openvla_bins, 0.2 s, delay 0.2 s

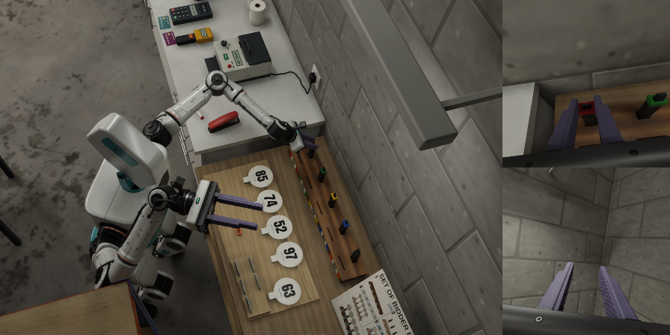R 10 124 1331, 95 17 -25, -27 84 -47, 44. L 266 -103 2240, 64 16 75, 30 85 -44, 27. Base. Camera 2058, 4 -48 -88

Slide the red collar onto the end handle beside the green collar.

128 128 128 128 128 128 88 128 129 129 128 128 128 88 128 128 128
